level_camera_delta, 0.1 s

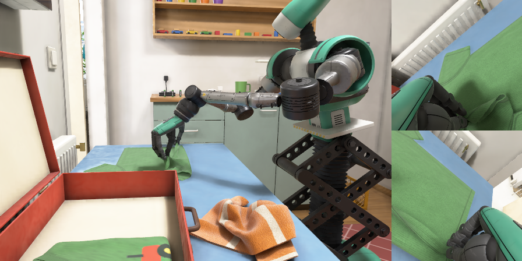R -86 269 1302, 1 100 0, -99 1 -13, 0, tips 16 38 125, 22 52 126, 6 50 125, -12 47 122, -28 49 109. L -103 249 981, 0 100 0, 99 0 13, 0, tips 16 -39 126, 22 -52 126, 4 -48 126, -12 -47 122, -27 -49 109. Base. Camera 304, 0 17 99, 100 -1 0

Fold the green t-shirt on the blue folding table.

R497504500t505542476i496475488m499489494r500500500l500501500 L490507499500500500500t505457475i497525488m501512493r500499500l500500500 B500500500
